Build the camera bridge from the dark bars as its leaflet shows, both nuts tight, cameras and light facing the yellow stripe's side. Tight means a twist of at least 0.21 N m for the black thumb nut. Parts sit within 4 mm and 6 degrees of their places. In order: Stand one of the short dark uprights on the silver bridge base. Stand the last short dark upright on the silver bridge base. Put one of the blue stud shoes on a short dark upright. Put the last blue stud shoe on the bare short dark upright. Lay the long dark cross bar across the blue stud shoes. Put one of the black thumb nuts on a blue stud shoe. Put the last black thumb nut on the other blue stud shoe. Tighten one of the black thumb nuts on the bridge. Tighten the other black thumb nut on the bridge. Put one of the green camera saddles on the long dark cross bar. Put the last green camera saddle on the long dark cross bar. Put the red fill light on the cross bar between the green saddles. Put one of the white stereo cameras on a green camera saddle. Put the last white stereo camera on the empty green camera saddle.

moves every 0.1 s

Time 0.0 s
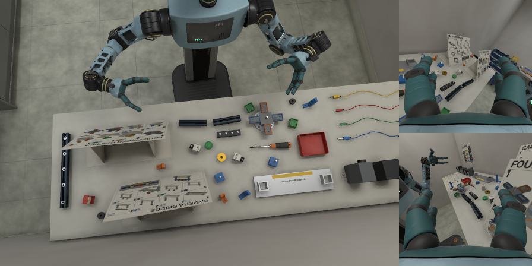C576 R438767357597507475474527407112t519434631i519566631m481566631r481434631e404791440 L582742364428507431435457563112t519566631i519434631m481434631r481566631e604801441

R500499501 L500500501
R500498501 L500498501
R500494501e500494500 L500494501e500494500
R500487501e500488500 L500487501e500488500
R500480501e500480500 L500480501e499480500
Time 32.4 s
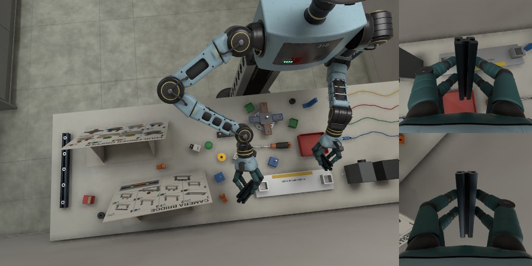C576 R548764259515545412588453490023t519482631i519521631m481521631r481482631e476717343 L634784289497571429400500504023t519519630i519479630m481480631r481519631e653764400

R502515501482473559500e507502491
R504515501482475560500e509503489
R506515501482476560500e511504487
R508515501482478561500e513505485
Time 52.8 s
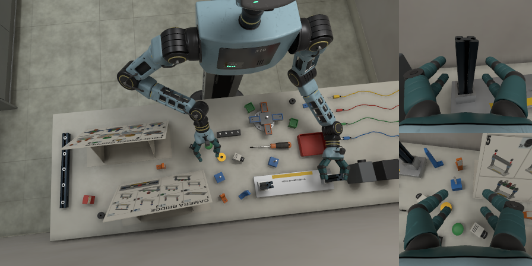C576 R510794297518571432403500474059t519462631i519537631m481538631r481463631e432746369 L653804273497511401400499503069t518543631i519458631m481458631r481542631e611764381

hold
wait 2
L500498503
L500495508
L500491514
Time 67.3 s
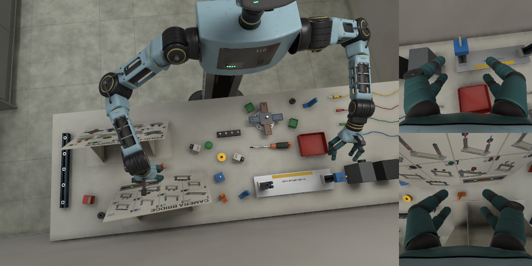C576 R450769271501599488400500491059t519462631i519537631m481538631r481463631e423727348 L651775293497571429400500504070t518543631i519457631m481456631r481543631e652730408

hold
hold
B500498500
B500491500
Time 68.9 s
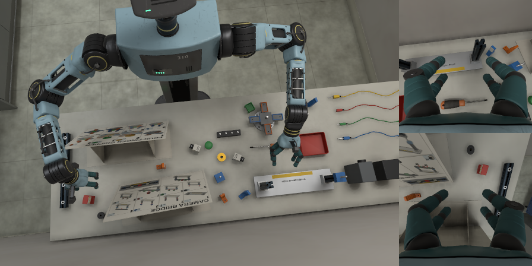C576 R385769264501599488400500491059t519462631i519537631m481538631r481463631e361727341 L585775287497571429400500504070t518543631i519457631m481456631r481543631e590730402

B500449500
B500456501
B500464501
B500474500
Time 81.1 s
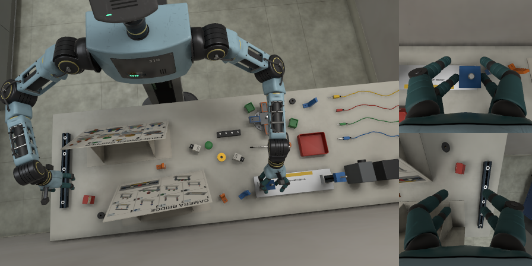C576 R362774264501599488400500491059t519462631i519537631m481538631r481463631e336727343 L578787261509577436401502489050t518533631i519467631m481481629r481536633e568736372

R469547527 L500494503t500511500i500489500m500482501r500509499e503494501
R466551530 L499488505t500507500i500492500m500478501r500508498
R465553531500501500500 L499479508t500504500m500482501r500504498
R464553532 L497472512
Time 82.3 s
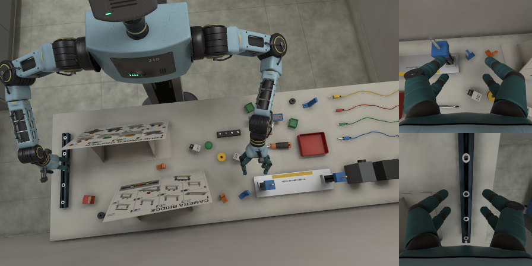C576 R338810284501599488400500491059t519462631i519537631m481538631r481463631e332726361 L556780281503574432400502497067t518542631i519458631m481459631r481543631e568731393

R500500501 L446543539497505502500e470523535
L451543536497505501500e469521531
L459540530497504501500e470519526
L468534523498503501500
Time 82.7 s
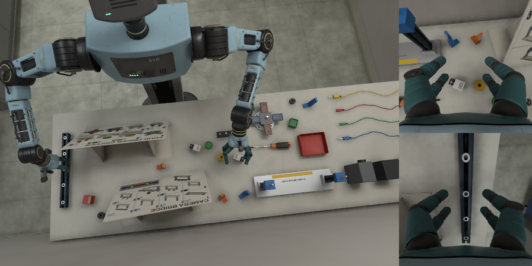C576 R338810284501599488400500492059t519462631i519537631m481538631r481463631e332726361 L540793292499571430400501502067t518542631i519458631m481459631r481543631e559739403

L480523515
hold
L496505504500501500500
hold
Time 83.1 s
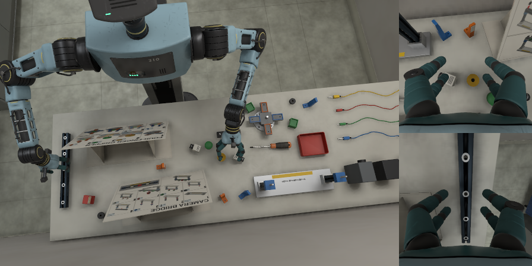C576 R338810284501599488400500492059t519462631i519537631m481538631r481463631e332726361 L534799296498571429400500503067t518542631i519458631m481459631r481543631e554741407

hold
hold
R500510500t500505500i500495500m500495500r500505500
R500520499
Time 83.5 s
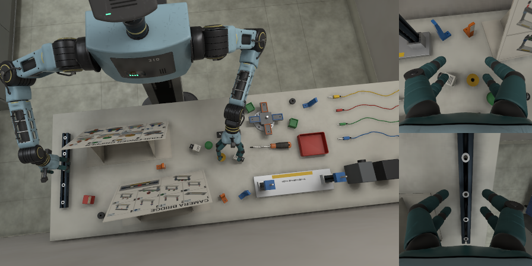C576 R338812284501599488400500492055t519465631i519536631m481536631r481464631e333727361 L534799296498571429400500504067t518542631i519458631m481459631r481543631e554741407

R501526499t500505500m500495500r500505500
R501527498t500505500i500495500m500495500r500505500
R501526499t500505500i500495500m500495500r500505500
R501524499t500505500i500495500m500495500r500505500
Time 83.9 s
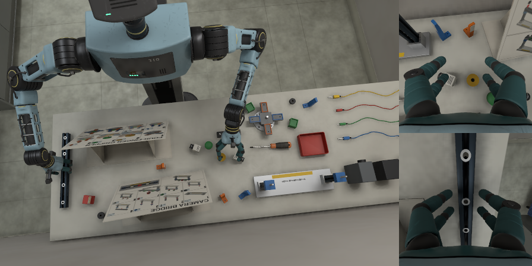C576 R338820283501599488400500492044t519471631i519530632m481530631r481470631e336732359 L534799296498571429400500504067t518542631i519458631m481459631r481543631e554741406

R501517500t500505500i500494500m500495500r500505500 L501500501
Rt500505500i500494500m500495500r500505500
Rt500505500i500494500m500495500r500505500
Rt500505500i500494500m500495500r500505500
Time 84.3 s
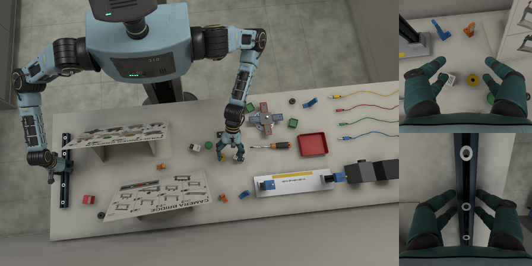C576 R338824283501599488400500491031t519477631i519524632m481525631r481475631e338735358 L534799296498571429400500504067t518542631i519458631m481459631r481543631e554741406

Rt500505500i500494500m500495500r500505500
Rt500505500i500499499m500495500r500505500
Rt500501500m500499500r500505500
Rt500501500i500496499m500498500r500502500
Rt500513495i500477492m500480493r500519493
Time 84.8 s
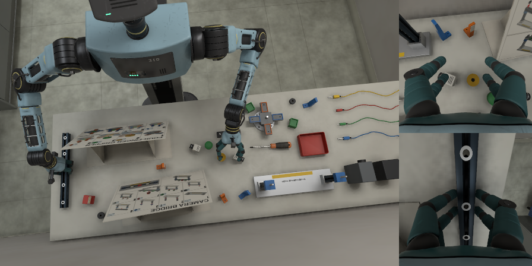C576 R338824283501599488400500491027t519479631i519523631m481523631r481479631e338735359 L534799296498571429400500504067t518542631i519458631m481459631r481543631e554741406

Rt500525488i500460479m500463480r500535480
Rt500532482i500453468m500454469r500545469
hold
Rr500543470
R500494501
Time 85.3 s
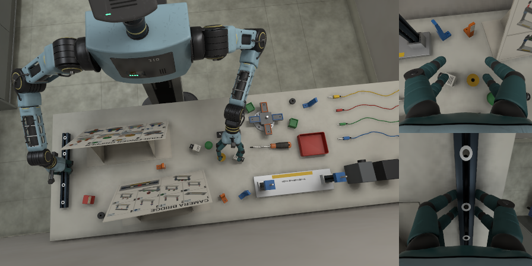C576 R338824283501599488400500491023t519482630i519521631m481520631r481481631e338735359 L534799296498571429400500504067t518542631i519458631m481459631r481543631e554741406

R500487501
R500477501
R500468502499500499500
R501458503
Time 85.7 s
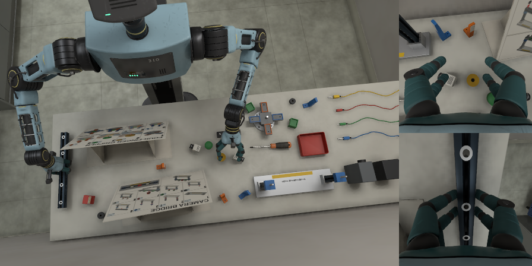C576 R338819283501599488400500492023t519482630i519521631m481520631r481481631e336732360 L534799296498571429400500504067t518542631i519458631m481459631r481543631e554741406

R502451504497498498500
R505441505495496496500
R507433505493495495500
R509425507491494494500
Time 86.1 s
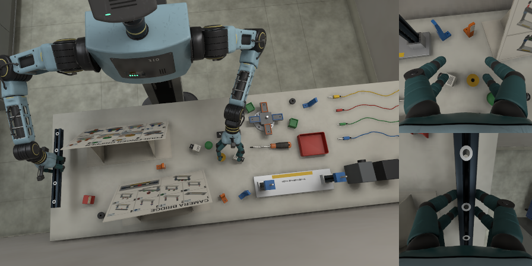C576 R339802284505598483401503489023t519482630i519521631m481520631r481481631e331722366 L534799296498571429400500504067t518542631i519458631m481459631r481543631e554741406

R508421508490493494500
R508419510489492494500
R508419511488492493500e515517533
R510420513487492493500
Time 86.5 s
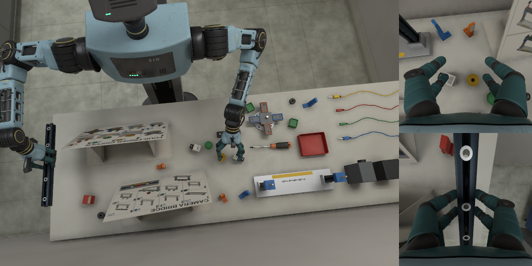C576 R342777286513595472402508480023t519482630i519521631m481520631r481481631e333724378 L534799296498571429400500504067t518542631i519458631m481459631r481543631e554741406

R511421514485491492500
R514422515483490492500
R517424517481489491500
R520426520478488491500
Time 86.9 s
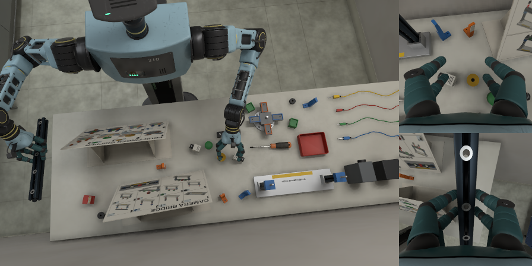C576 R346752290525587457406511469023t519482630i519521631m481520631r481481631e339730385 L534799296498571429400500504067t518542631i519458631m481459631r481543631e554741406

R523432523474487490500
R526445525469486489500
R527460526466486488500e550540522
R525480523465487489500e560542521
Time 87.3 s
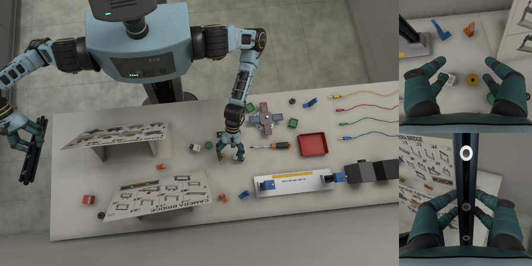C576 R354733297540567437412509453023t519482630i519521631m481520631r481481630e349740391 L534799296498571429400500504067t518542631i519458631m481459631r481543631e554741406

R521495519468489491500
R514502512477493494500
R508503506487496496500
hold
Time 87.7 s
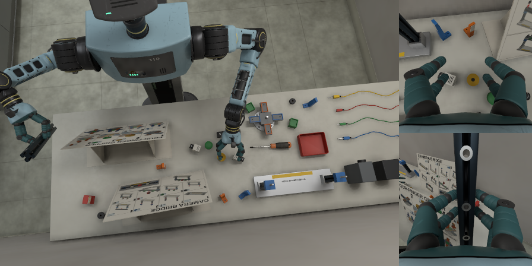C576 R360731301551544426418500443023t519482630i519521631m481520631r481481630e365750395 L534799296498571429400500504067t518542631i519458631m481459631r481543631e554741406

hold
hold
hold
hold
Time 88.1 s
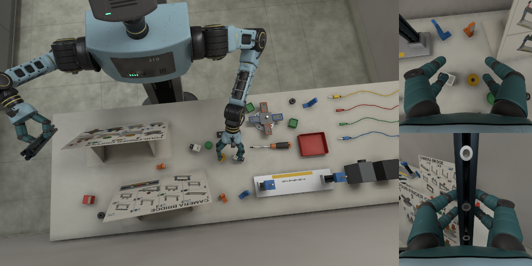C576 R360731301552542426418500443023t519482630i519521631m481520631r481481630e366750395 L534799296498571429400500504067t518542631i519458631m481459631r481543631e554741406

R500495500e499495500 L500496500e501495500
R500487500e499488500 L500488500e501488500
R500478500e498479499 L500478500e501479500
R500469501e497474499 L500470500e501473501
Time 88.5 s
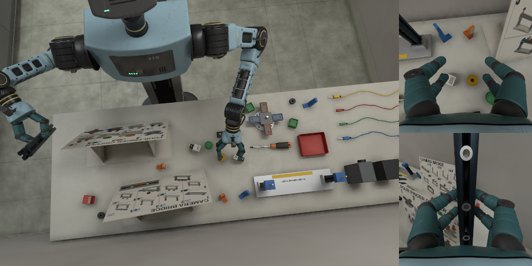C576 R360727301552542426418500443023t519482630i519521631m481520631r481481630e366747395 L534795296498571429400500504067t518542631i519458631m481459631r481543631e555738406

R500466501e497471499 L501467501e501470501
R500467501t500529484m500455468e498470499 L501468501e501470501
R500469501e499471500 L500470501e500470500
R501470501e500471500 L500471500e500471500
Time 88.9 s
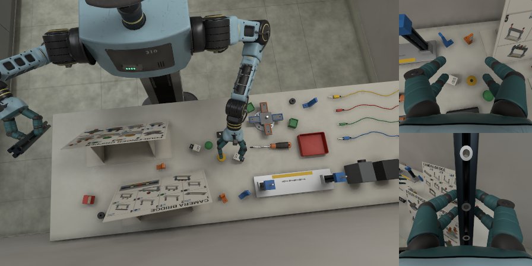C576 R360717301552542426418500443023t519482630i519521631m481520631r481481631e365738395 L534784296498571429400500504067t518542631i519458631m481459631r481543631e555729407

R501471501e500471500 L500471500e500471500
R501474500e502472501 L500475500e499473500
R500482500e504477501 L500482500e498478500
hold
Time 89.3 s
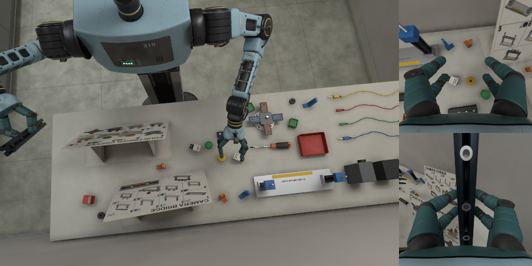C576 R360709301552542426418500443023t519482630i519521631m481520631r481481631e366729395 L534777296497571429400500504067t518542631i519458631m481459631r481543631e555720406

hold
hold
hold
hold
B502505505
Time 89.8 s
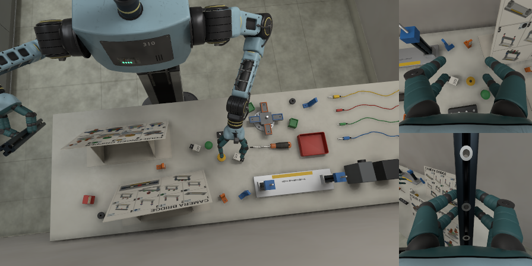C576 R360709301552542426418500443023t519482630i519521631m481520631r481481631e366728395 L534777296498571429400500504067t518542631i519458631m481459631r481543631e554719406

B504512513
B507522523
B510531532
R507497500 L506502500 B513539540
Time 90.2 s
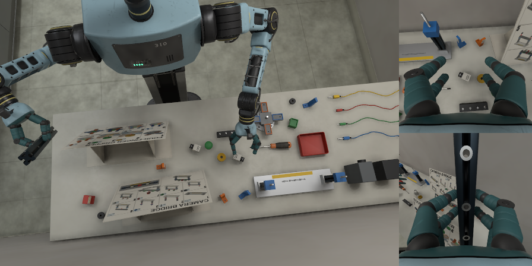C576 R377709293558542430423500437023t519482630i519521631m481520631r481481631e375728389 L551776301503571429400501496067t518542631i519458631m481459631r481543631e562718411

B515546548
B517553555
B518558560
B519562564
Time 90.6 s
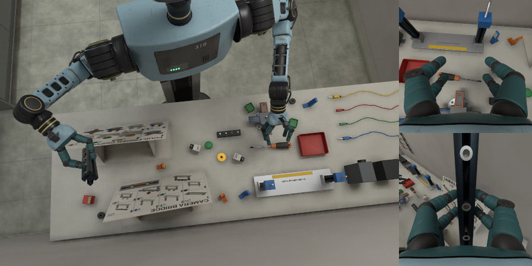C576 R418709277568542440434500425023t519482630i519521631m481520631r481481631e398728373 L588777314515571431402500480067t518542631i519458631m481459631r481543631e579718424

B519565567
B520566568
B520566568
B519565567
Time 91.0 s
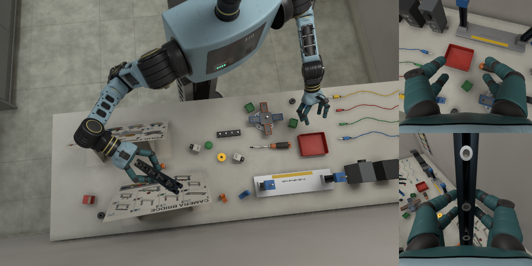C576 R470709269579542455451500413023t519482630i519521631m481520631r481481631e430728358 L630777339528571435408500460067t518542631i519458631m481459631r481543631e598718445

B518562564
B517558560
B516552555
B515546548
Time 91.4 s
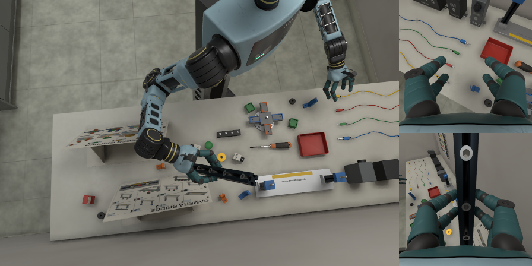C576 R515709271585542469466500406023t519482630i519521631m481520631r481481631e461728351 L660777367539571441416500445067t518542631i519458631m481459631r481543631e611718467

B513539540
B510531532
B507521523
B504512513
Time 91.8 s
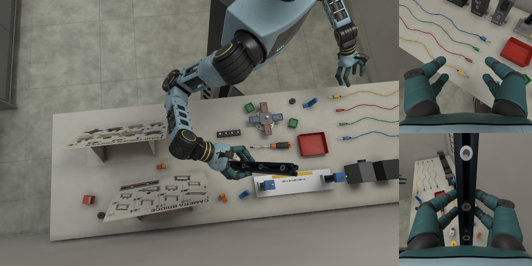C576 R537709274588542477475500403023t519482630i519521631m481520631r481481631e479728350 L673777383543571444421500438067t518542631i519458631m481459631r481543631e616718479

hold
hold
hold
hold
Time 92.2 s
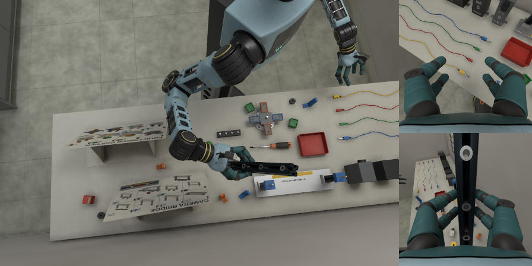C576 R536709274588542477475500403023t519482630i519521631m481520631r481481631e480728350 L672776383544571445422500438067t518542631i519458631m481459631r481543631e616718480

hold
hold
hold
hold
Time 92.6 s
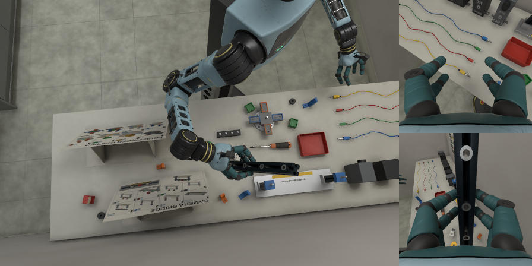C576 R537709274588542477475500403023t519482630i519521631m481520631r481481631e480728350 L673777383544571445422500438067t518542631i519458631m481459631r481543631e616718480

hold
R507507492500499505500
R517516484500498512500
R531527477500496519500
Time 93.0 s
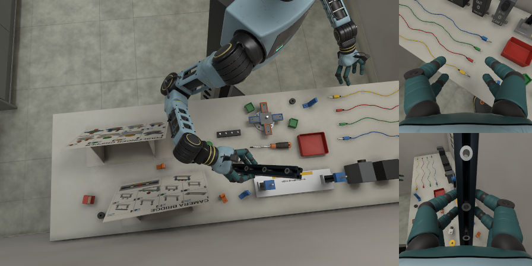C576 R540712271585548479476499403023t519482630i519521631m481520631r481481631e479727347 L673776383544571445422500438067t518542631i519458631m481459631r481543631e616718480

R542534474500495524500
R552538478500494527500
R560539484499493528500t500529485m500455467r500543469
R566537494499493527500
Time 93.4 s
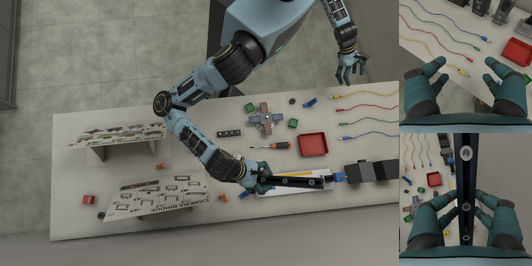C576 R556725264569570485485494401023t519482630i519521631m481520631r481481630e474720328 L673777383544571445422500438067t518542631i519458631m481459631r481543631e616718480

R569535502500493525500
R566530508500494522500
R560527512500495519500e528453425
R554524513500496516500e541471440
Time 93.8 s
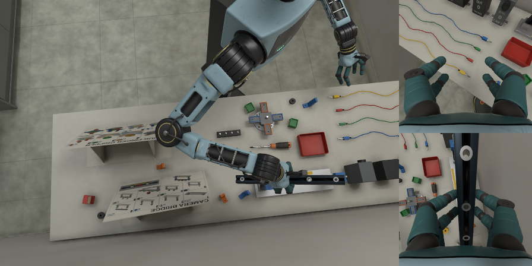C576 R578736266551585491494493400023t519482630i519521631m481520631r481481630e479706302 L673777383544571445422500438067t518542631i519458631m481459631r481543631e616719480

R552523514501496515500e557501457
R554522516501496514500e570525472
R561521521501494515500
R568520526501494515500
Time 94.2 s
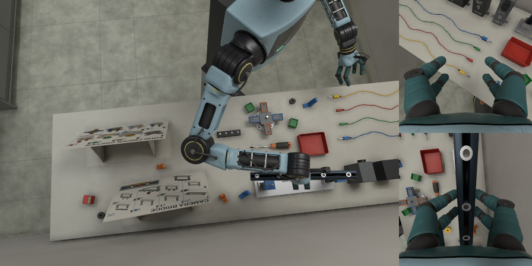C576 R595744270536593495499495400023t519482630i519521631m481520631r481481630e499710290 L673777383544571445422500438067t518542631i519458631m481459631r481543631e616718480

R573519530501493515500
R574519533501493514500
R570518534501494513500
R564516533501494512500
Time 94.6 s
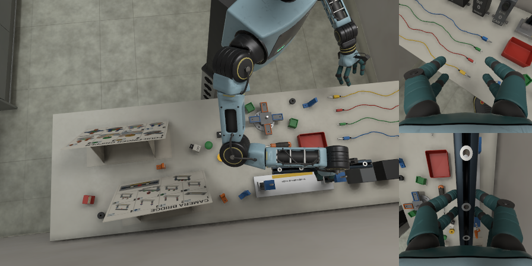C576 R617751280521598500507498400023t519482630i519521631m481520631r481481630e529716289 L673777383544571445422500438067t518542631i519458631m481459631r481543631e616718480

R554513529501495510500
R543509523500496507500
R527505516500498504500
R514501509
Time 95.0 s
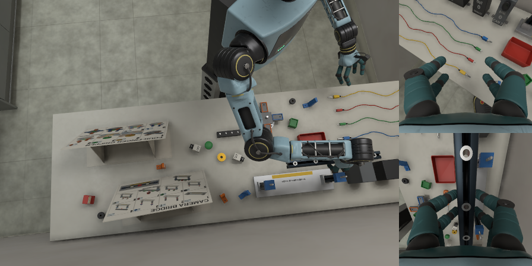C576 R630755286512599502511500401023t519482630i519521631m481520631r481481630e548715294 L673777383544571445422500438067t518542631i519458631m481459631r481543631e616718480

hold
hold
hold
hold
hold
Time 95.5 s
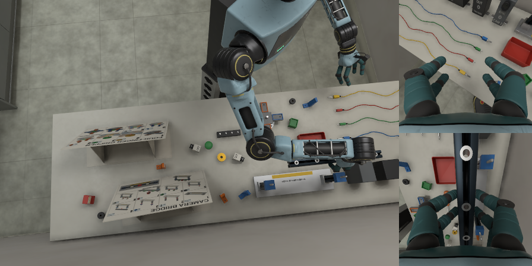C576 R631755287512599501511500401023t519482630i519521631m481520631r481481630e550714294 L673777383544571445422500438067t518542631i519458631m481459631r481543631e616718480

R493504493
R486510485
R480515479
R477516476499500500500
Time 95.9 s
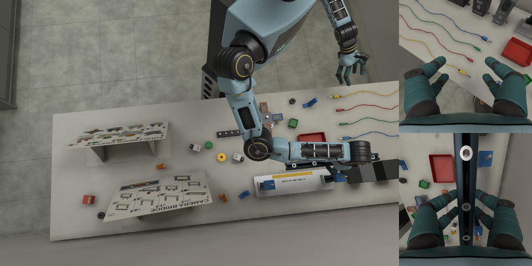C576 R629758283512599501511500401023t519482630i519521631m481520631r481481630e547715294 L673777383544571445422500438067t518542631i519458631m481459631r481543631e616718480

R477517476
R477516475
R478517476499499500500
R478516476
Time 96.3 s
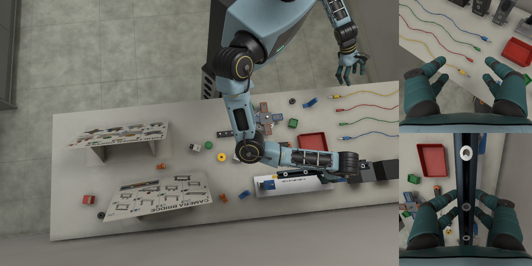C576 R622764276512599501511499401023t519482630i519521631m481520631r481481630e540716292 L673777383544571445422500438067t518542631i519458631m481459631r481543631e616718480

R478516477499500499500
R480515479499500499500
R485514485
R491513492499500500500
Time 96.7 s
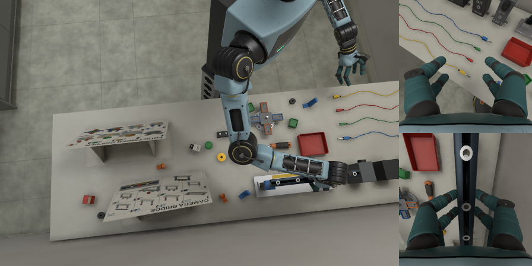C576 R616769269513599500511499401023t519482630i519521631m481520631r481481630e535717291 L673777383544571445422500438067t518542631i519458631m481459631r481543631e616718480

R495511497
R498510499
R499508500
R499507501
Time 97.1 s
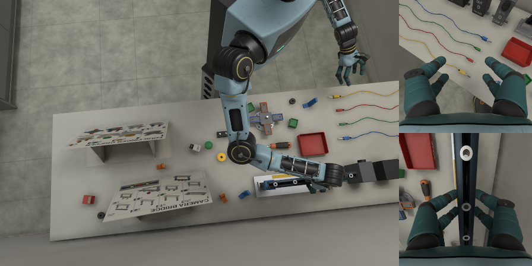C576 R615773268513599499511498401023t519482630i519521631m481520631r481481630e535718292 L673777383544571445422500438067t518542631i519458631m481459631r481543631e616718480

R498505501t500528486
hold
hold
hold
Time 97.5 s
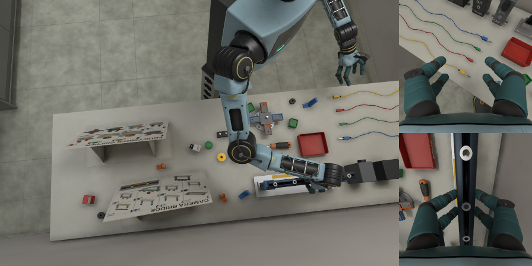C576 R615774268512599499511498401023t519482630i519521631m481520631r481481630e535718292 L673777383544571445422500438067t518542631i519458631m481459631r481543631e616718480

hold
R499494501
R500489501e499495496
R501483502
R503479504
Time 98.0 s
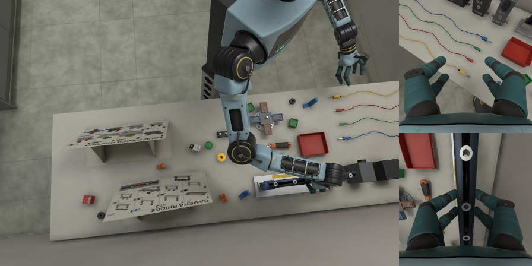C576 R615772268512599499511498401023t519482630i519521631m481520631r481481630e535717291 L673777383544571445422500438067t518542631i519458631m481459631r481543631e616718480

R509477512
R516476520
R521476527
R524476530
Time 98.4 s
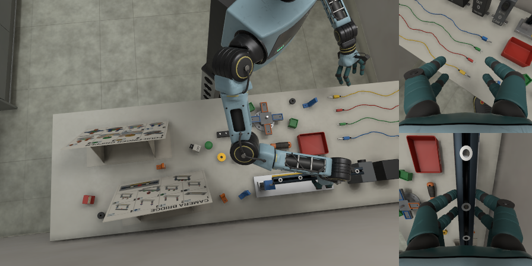C576 R619765273513599499511498401023t519482630i519521631m481520631r481481630e538716291 L673777383544571445422500438067t518542631i519458631m481459631r481543631e616718480

R525476531
R525476531
R524477530
R522479527
